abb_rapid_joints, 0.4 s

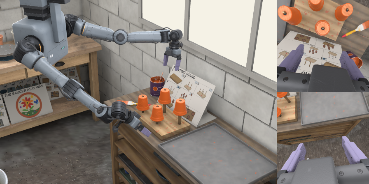R joints 57 1 48 46 -43 -88 -44, 734 -298 1177, 38 52 -76, 80 -59 0, 94. L joints 70 13 20 27 -27 -106 -109, 685 390 1221, -8 -16 -98, -89 46 0, 94. Torso joints 725. Base. Camera 1303 -1848 2300, -31 82 -48, 94 35 -1
T_ROB_R: MoveAbsJ [57.0,0.6,48.4,45.6,-43.0,-87.8,-43.5], vmax, fine, tool0;
T_ROB_R: g_MoveTo 94.0;
T_ROB_L: MoveAbsJ [70.4,13.5,20.1,26.6,-27.3,-106.2,-108.7], vmax, fine, tool0;
T_ROB_L: g_MoveTo 93.8;
Set_torso [725.0];
Set_base [0.0,0.0,0.0];

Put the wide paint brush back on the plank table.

Stop;
